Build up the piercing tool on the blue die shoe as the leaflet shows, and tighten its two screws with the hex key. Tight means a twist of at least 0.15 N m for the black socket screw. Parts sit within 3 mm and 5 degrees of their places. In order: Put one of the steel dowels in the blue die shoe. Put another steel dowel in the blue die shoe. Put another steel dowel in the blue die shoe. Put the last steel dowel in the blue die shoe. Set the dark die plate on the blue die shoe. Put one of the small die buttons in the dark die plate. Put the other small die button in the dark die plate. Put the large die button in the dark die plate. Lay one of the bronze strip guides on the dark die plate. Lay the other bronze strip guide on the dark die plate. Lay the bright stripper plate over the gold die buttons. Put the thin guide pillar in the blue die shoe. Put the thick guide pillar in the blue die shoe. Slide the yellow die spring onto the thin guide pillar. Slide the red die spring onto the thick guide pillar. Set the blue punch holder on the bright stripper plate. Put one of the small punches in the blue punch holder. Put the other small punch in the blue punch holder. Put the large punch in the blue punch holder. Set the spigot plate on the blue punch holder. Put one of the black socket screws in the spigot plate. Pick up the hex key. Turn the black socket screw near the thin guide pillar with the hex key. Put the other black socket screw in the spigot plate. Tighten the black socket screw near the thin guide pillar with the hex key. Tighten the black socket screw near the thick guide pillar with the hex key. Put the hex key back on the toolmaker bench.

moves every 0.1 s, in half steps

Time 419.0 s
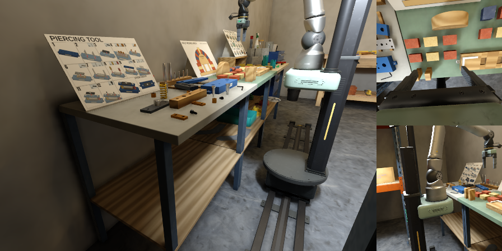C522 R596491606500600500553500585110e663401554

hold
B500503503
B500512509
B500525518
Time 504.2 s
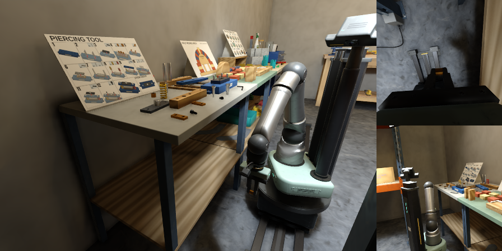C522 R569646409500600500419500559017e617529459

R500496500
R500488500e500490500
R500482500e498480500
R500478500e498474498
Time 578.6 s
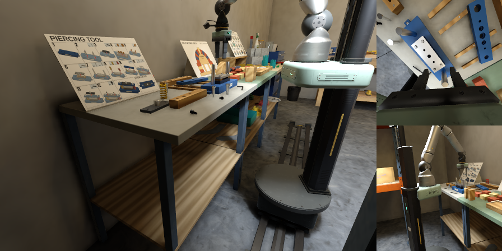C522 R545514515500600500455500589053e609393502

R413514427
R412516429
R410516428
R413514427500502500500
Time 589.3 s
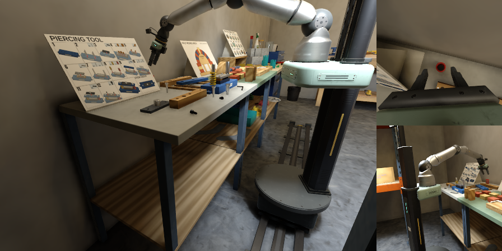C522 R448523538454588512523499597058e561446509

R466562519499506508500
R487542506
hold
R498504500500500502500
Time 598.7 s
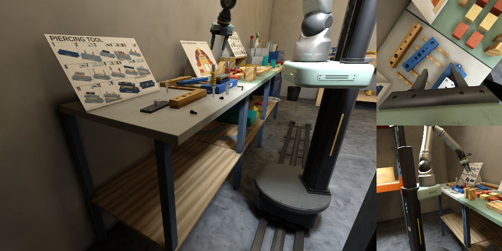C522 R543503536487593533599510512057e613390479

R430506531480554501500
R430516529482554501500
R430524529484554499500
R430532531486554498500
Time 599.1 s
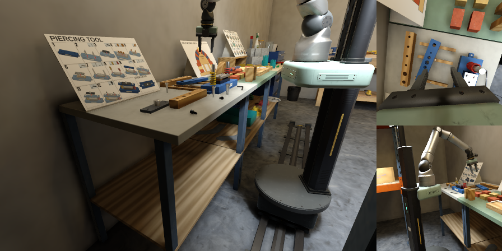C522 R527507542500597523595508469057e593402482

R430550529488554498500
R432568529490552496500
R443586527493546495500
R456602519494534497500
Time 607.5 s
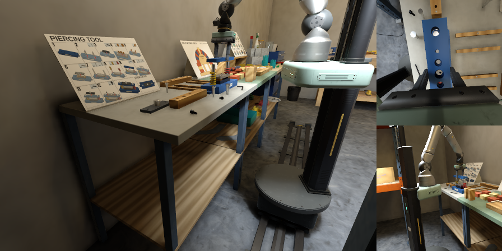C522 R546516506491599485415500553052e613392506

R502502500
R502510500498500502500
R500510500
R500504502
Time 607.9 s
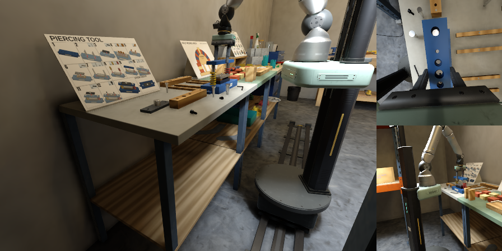C522 R546519506490598484415500553052e611393507

hold
hold
hold
R500492500
R500494500
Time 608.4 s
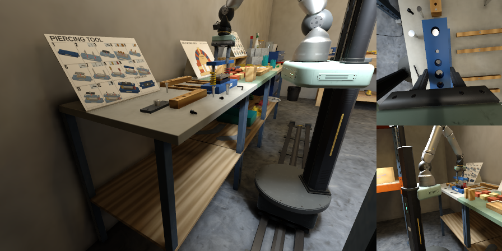C522 R546520506490598484415500553052e611393507

R500504500
R502514500
R502520500
R502518500
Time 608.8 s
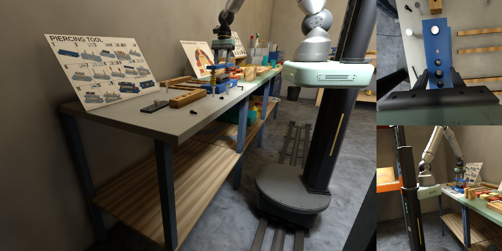C522 R546524506490598484415500553052e608395509

R502512500
R502506500
hold
R500494500
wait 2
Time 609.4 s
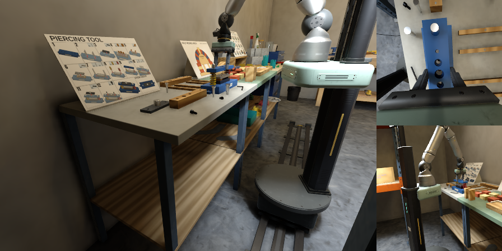C522 R547527506491598484415500553052e605396510

R500502500500500500521
hold
hold
hold
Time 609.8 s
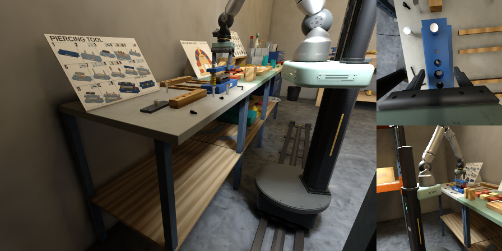C522 R546527506491598485415500553073e605396510

R502490498
R500472500
R498452489500504500500
R491438470502508498500
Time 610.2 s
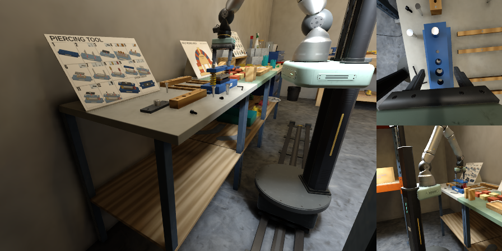C522 R546521506490598485416500554073e609394508

R483444442505516495500
R473466417506524491500
R468488401506530489500
R466500397508532491500
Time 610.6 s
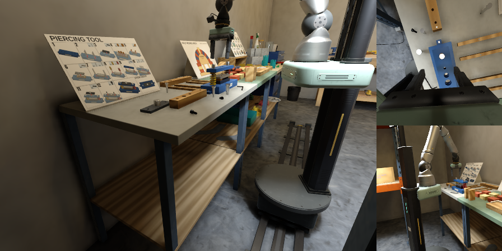C522 R541513489494599490426502567073e610392496

R469510396507530493500
R468520397507530493500
R471536408507528493500
R475556419507526495500
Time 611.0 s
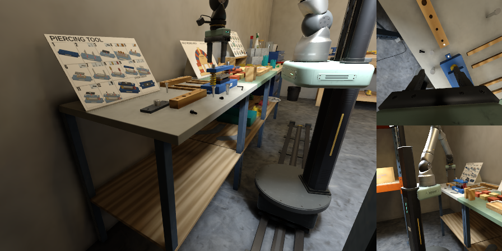C522 R535516469498600496441502581073e599397484

R481562442505518497500
R491556470502508498500
R497536491500504500500
R500514498
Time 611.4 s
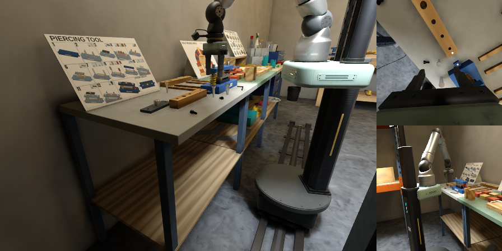C522 R532529458500600500451500587073e590404477

R500502500
hold
hold
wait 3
R500516500500500500466
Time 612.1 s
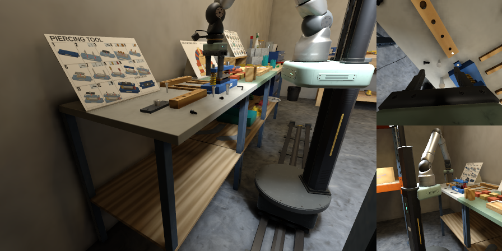C522 R532530458500600500451500587073e590404477

R500532500
R500542500
R500542500
R500534500
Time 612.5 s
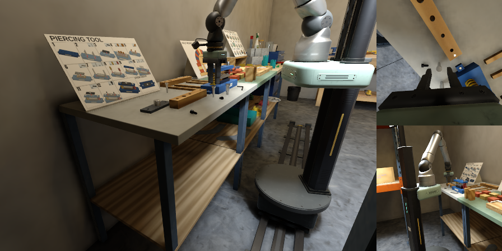C522 R532537458500600500451500587039e585409476

R500522500
hold
R500502500
hold
hold
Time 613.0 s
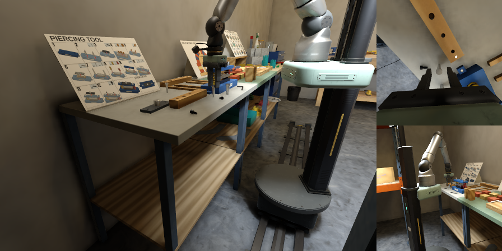C522 R532541458500600500451500587039e583410475

R500500500500500500461
hold
hold
hold
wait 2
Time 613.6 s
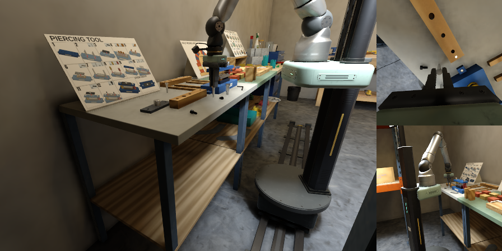C522 R532541458500600500451500587015e583410475

R500476500500500500504
R500450502
R503418507500502500500
R504398511500506500500
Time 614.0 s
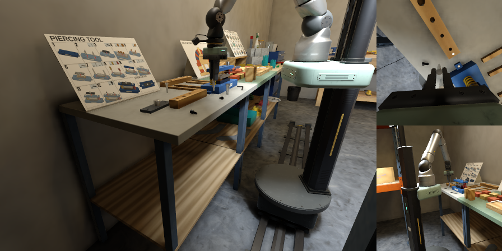C522 R532531459500600500452500588015e589404477

R507388521500512500500
R510394536500518500500
R516412561500532498500
R523434583500544498500
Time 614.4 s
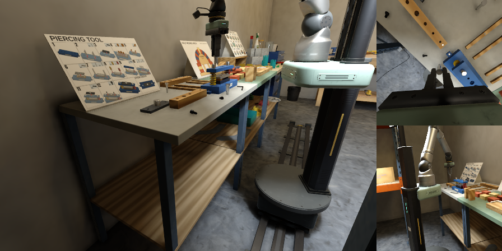C522 R534508467500600500466500594015e605394482

R525466597500550500500
R527494606500554500500
R529512606500556498500
R528520600500554498500
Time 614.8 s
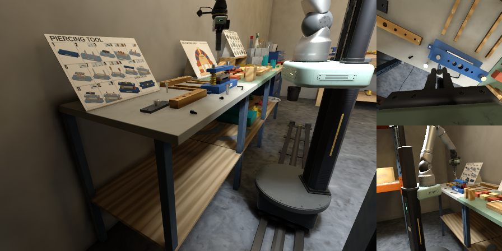C522 R540504490500600499507501600015e612390488

R520528574502540500500
R511532544502522500500
R505520519500510500500
R501506504500502500500
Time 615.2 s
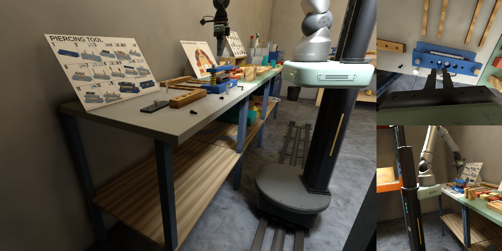C522 R543510501500600500528500596015e610391491

hold
hold
R500500500
hold
hold
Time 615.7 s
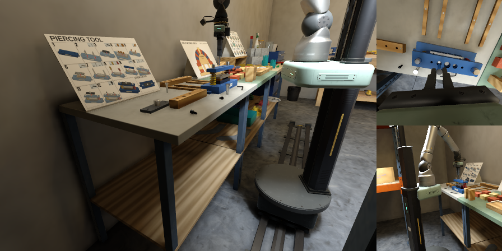C522 R543510501500600500527500596015e610391490

hold
hold
R500512500502500502500
R500526498504500503500
R500530498
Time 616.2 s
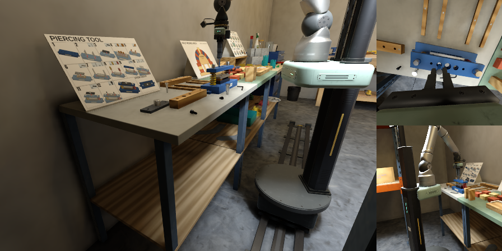C522 R543514501499600502527499596015e609392490

R500530500
R500530502
R500530500
R500528500
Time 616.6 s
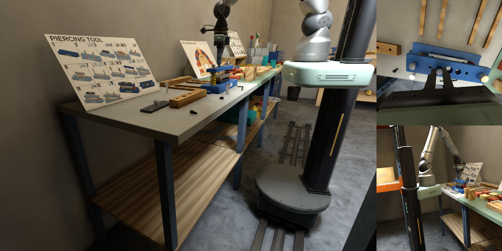C522 R543520501499600502527499596015e604394490

R500522500
R500516500
R500510500
hold
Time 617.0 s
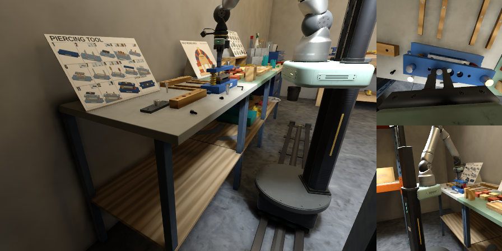C522 R543524501499600502527499596015e601396491

R500502500
hold
hold
R500500500500500500524
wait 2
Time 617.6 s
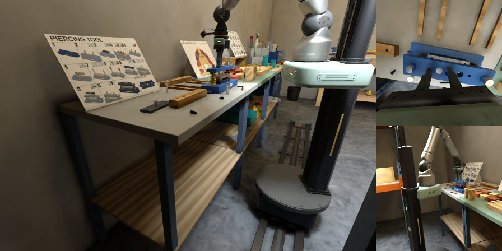C522 R543524501499600501527499596039e601396491

hold
R498488500
R494466499
R469456493500504500500
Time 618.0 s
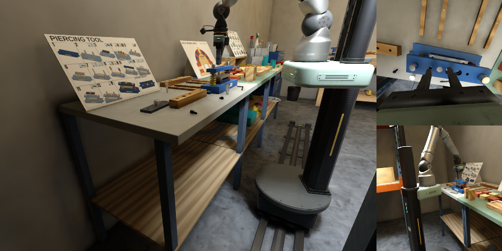C522 R542519501498600501528499596039e604394490

R424464483500508500500
R390480478500510500500
R380492476498512500500
R379498474498514500500
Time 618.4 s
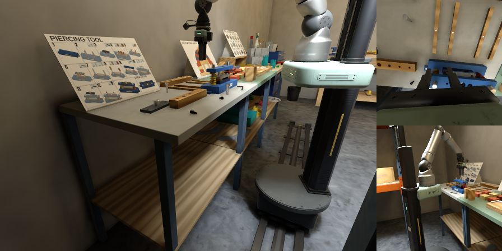C522 R521515497499600501534499594039e593401488

R377500474500514500500
R379504474500512500500
R381510474498512500500
R384526477498512502500
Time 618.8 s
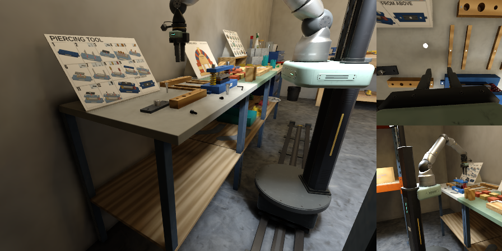C522 R491516490501600500545499589039e575417485

R392548478500510502500
R420560483500508502500
R455562491
R484544497500502502500
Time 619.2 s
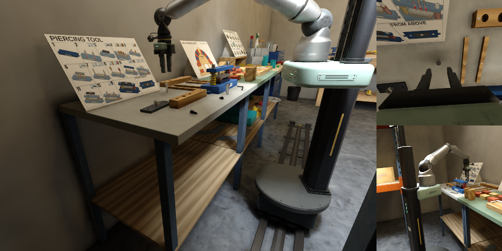C522 R477528487500600500549500587039e562438484

R496520499
hold
hold
hold
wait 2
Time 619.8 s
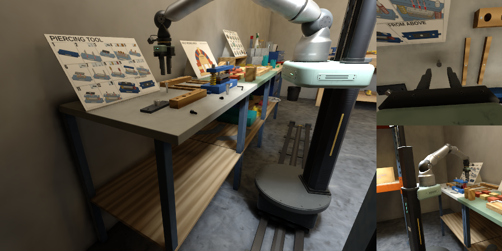C522 R476530487500600500549500587039e561440484

hold
R500516500
R500532500
R498542500
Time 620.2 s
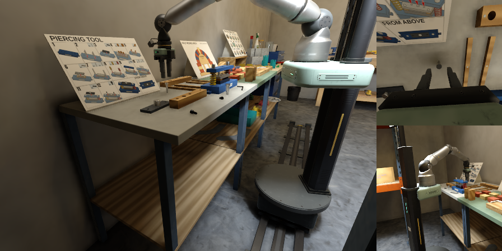C522 R476534487500600500549500587039e561441484

R500542500
R500536500
R500522500
R500510500
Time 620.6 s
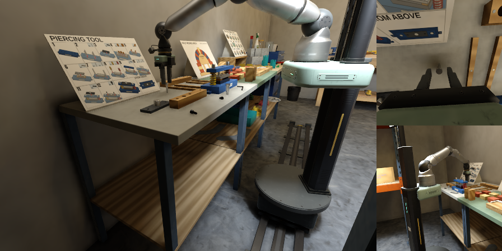C522 R476541487500600500549500587039e559445484

hold
hold
hold
R500500500500500500461
hold
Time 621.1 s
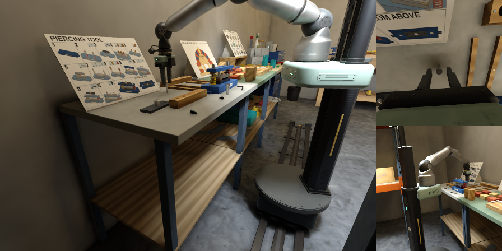C522 R476541487500600500549500587021e559446484

hold
hold
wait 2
R512482504500500500504
R531464511
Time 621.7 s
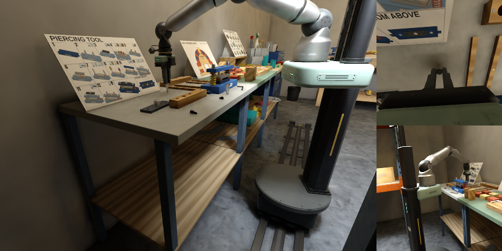C522 R477540487500600500549500587015e560444484

R561450522
R586448530e556398503
R600446535
R604448535
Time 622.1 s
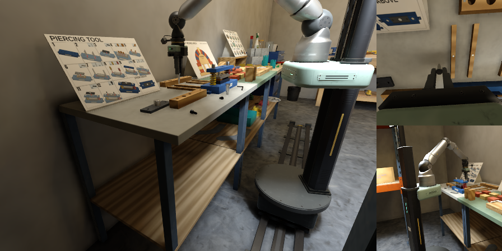C522 R494529493499600500549500587015e572422485

R603448537
R603448537
R602448535
R602448535
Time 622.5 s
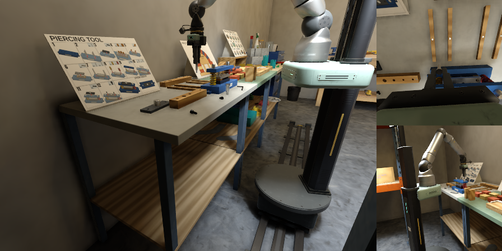C522 R517517501499600500549500587015e589404489

R601448537
R603450537
R605460538
R600476535
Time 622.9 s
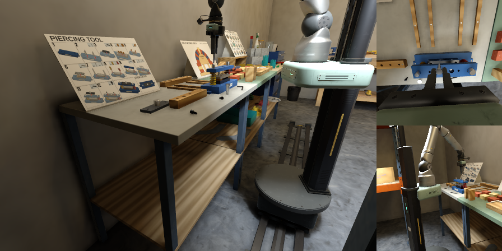C522 R540507509499600500549500587015e609392491

R571506524
R538528514
R513524506
R504508503
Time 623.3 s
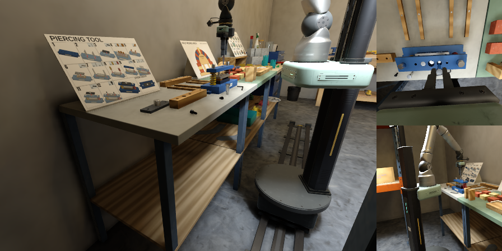C522 R551510513500600500549500587015e614390492

hold
hold
hold
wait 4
R500512500502500500500
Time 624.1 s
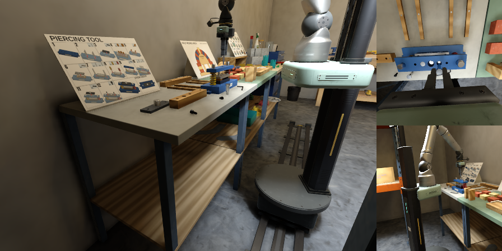C522 R551510513500600500549500587015e614390492

R500526500504500503500
R500530500
R500530498
R500532500
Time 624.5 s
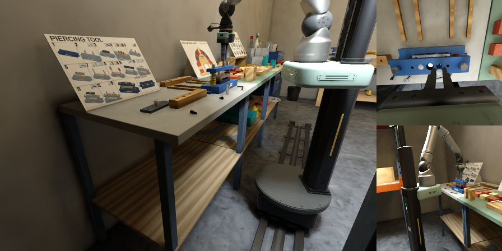C522 R551517513499600502549499587015e610391493

R498530500
R500526500
R500522500
R500516500
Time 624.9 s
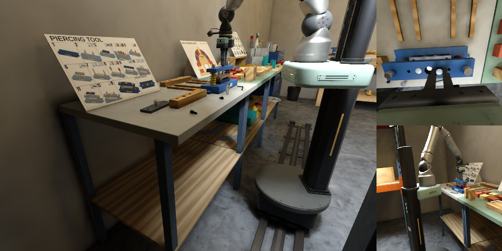C522 R551523513499600502549499587015e606394493

R500510500
R500504500
hold
hold
R500500500500500500513
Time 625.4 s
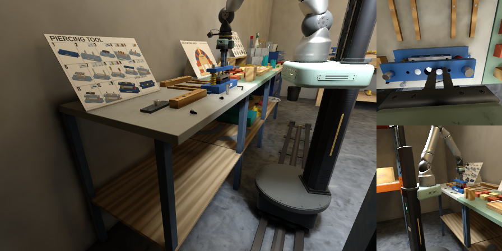C522 R551524513499600502549499587015e605394493

hold
hold
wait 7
R500500500500500500516
hold
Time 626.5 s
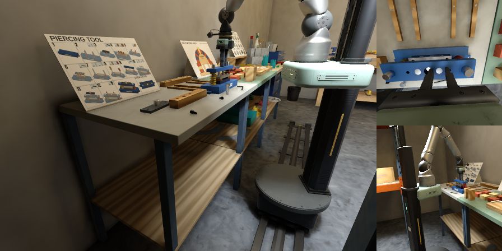C522 R551524513499600502549499587037e605394493

hold
hold
R500488498
R499466494
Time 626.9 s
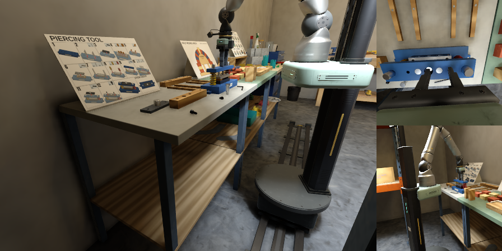C522 R551523513499600502549499587044e606394493

R499464467500502500500
R499482423500504500500
R496504390498506498500
R495518380498506498500
